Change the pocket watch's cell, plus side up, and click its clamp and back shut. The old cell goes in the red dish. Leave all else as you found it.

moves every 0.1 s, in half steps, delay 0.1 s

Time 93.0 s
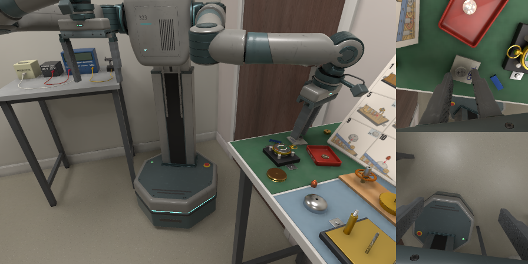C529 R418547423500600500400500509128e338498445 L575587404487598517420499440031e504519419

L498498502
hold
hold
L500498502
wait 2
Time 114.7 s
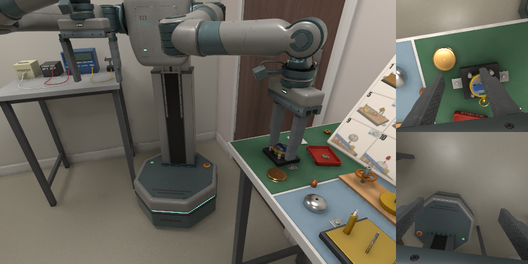C529 R418547423500600500400500509128e338498445 L549579368500600501471499596060e484514422

L482544462e520520497
L494536487e510518500
Le508506499
hold
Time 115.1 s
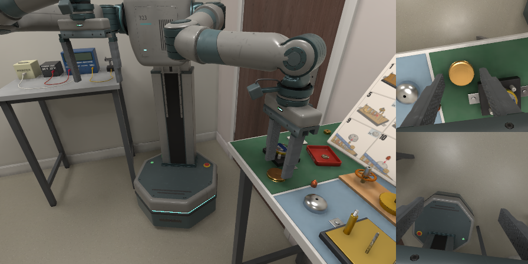C529 R418547423500600500400500509128e338498445 L546586361500600501471499596060e487517422

hold
hold
L503510504
L503520504
L503528504
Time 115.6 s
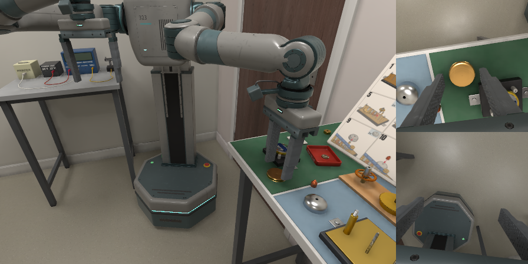C529 R418547423500600500400500509128e338498445 L546586361500600500471500596060e487517422

L500526502
hold
hold
L500500502
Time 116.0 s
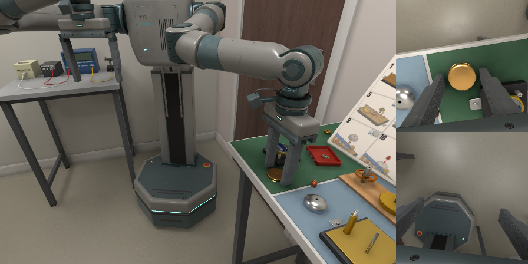C529 R418547423500600500400500509128e338498445 L547591361500600500471499596060e487519422

hold
hold
L500498502500500500460
L500498502500500500460
L500498502500500500460
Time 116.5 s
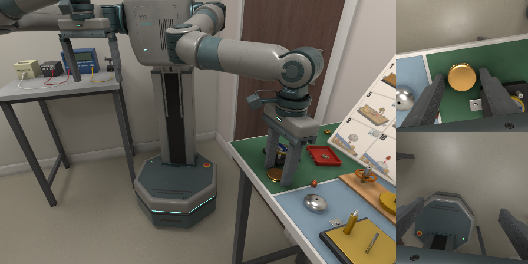C529 R418547423500600500400500509128e338498445 L547591361500600500471500596058e487520422

L500498502498500500490
L500486502498500500490
L500464502500500500490
L506438515
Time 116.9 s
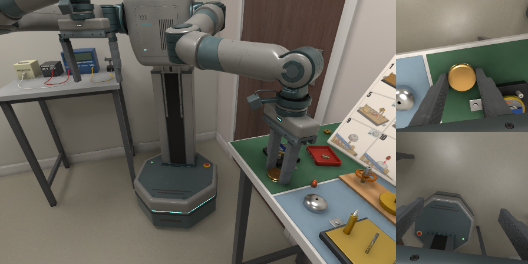C529 R418547423500600500400500509128e338498445 L547591361500600500471500596047e487519422

L516420540
L529426570e478468503
L540450599e473480506
L540482605500500500500e479496505
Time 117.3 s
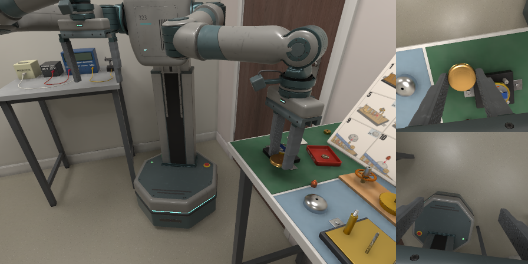C529 R418547423500600500400500509128e338498445 L549580366500600500471500596047e485514422

L536508590
L525516559
L513514530
hold
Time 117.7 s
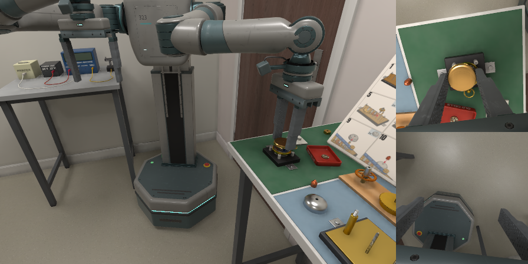C529 R418547423500600500400500509128e338498445 L555579380500600499471501596047e481514423

hold
hold
L501504504
L501512504
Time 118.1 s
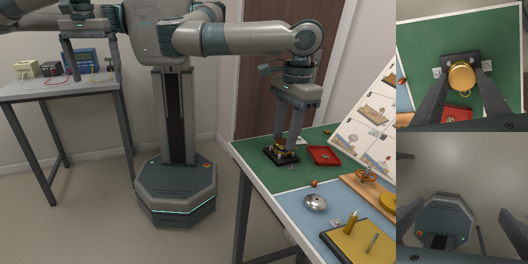C529 R418547423500600500400500509128e338498445 L555580381500600500471500596047e481515423

L498516502
L498514502
L500510502
L500508502
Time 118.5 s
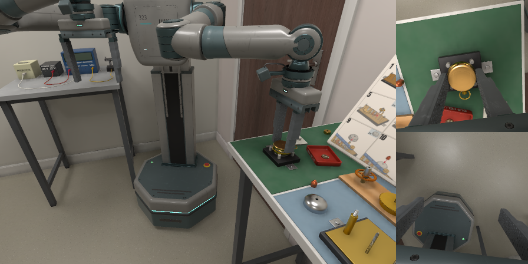C529 R418547423500600500400500509128e338498445 L555583381500600500471500596047e481516423

hold
hold
hold
L500502502500500500510
L500502502500500500508
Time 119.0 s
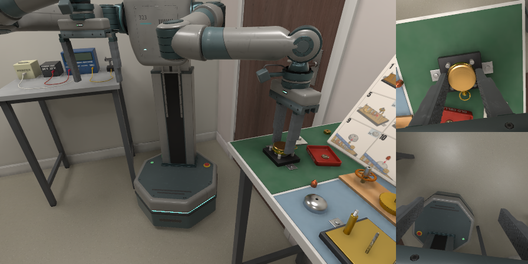C529 R418547423500600500400500509128e338498445 L555583381500600500471500596047e481517423

hold
hold
L500496502
L500486502
L500478502
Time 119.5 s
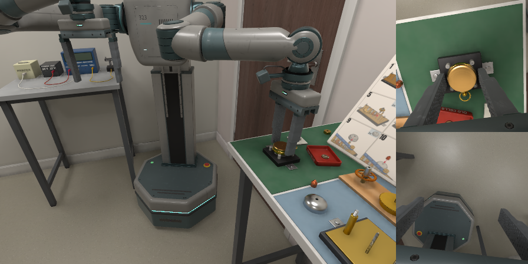C529 R418547423500600500400500509128e338498445 L555584381500600500471500596055e481517423

L500478502
hold
hold
hold
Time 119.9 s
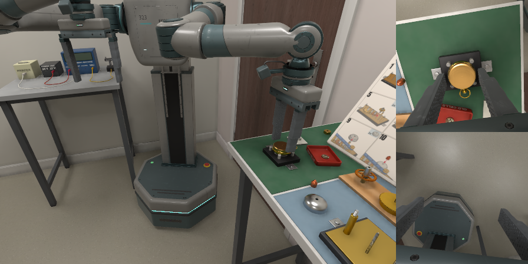C529 R418547423500600500400500509128e338498445 L555581381500600500471500596055e481516423

hold
L500498502500500500472
hold
hold
hold
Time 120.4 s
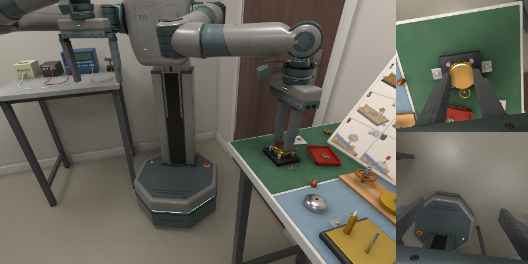C529 R418547423500600500400500509128e338498445 L555581381500600500471500596027e481516423

L501502504
L500506502
L500514502
L500520502
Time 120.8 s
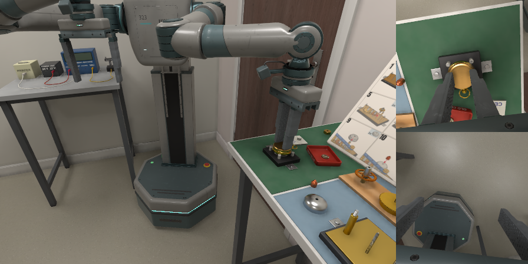C529 R418547423500600500400500509128e338498445 L555582381500600500471500596027e481516423

L500524502
L500532502
L500534502
L500536502
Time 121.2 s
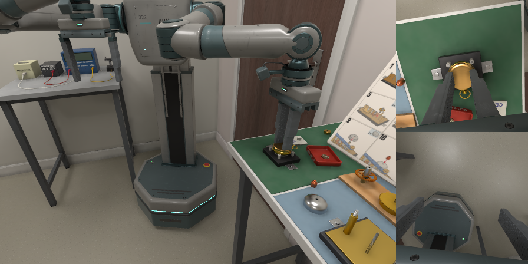C529 R417546424500600500400500509128e338498445 L555582381501600499471501596027e481517423

hold
L500536502
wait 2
L501522504
L501510504
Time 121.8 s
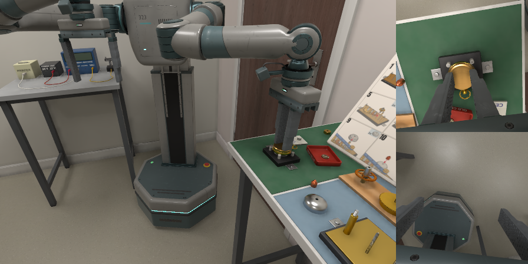C529 R417547424500600500400500509128e338498444 L555582381501600499471501596027e482517423

L501498504
L501490504
L501488504
L500488502500500500530
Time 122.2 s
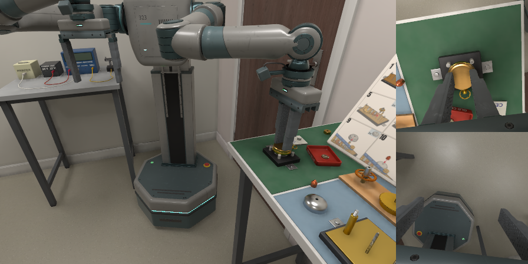C529 R418547423500600500400500509128e338498445 L555582381500600500471500596027e481517423

hold
L500494502
hold
L500500502
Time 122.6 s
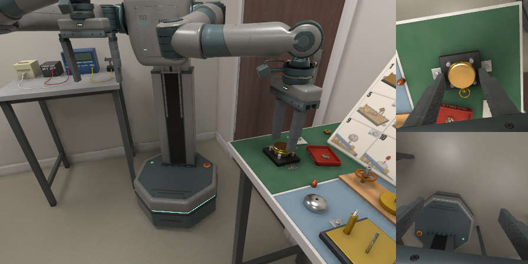C529 R418546423500600500400500509128e338498445 L555581381500600500471500596057e481516423

L500510502
L500518502e504508499
L500518502e504508499
Le502502500
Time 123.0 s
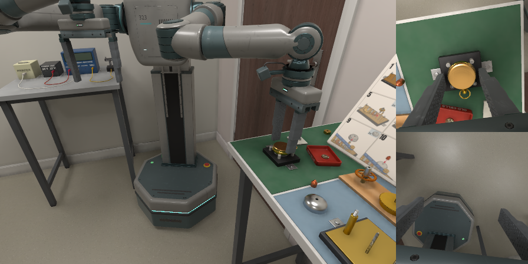C529 R418547423500600500400500509128e338498445 L555582381500600500471500596057e481517423

hold
hold
hold
L500498502498500500460
L500500502498500500460
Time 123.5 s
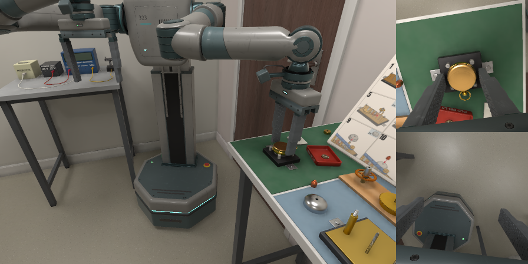C529 R418547423500600500400500509128e338498445 L555583381500600500471500596057e481517423

L500500502500500500460
L501500504500500500490
L501498504500500500490
L501498504500500500490
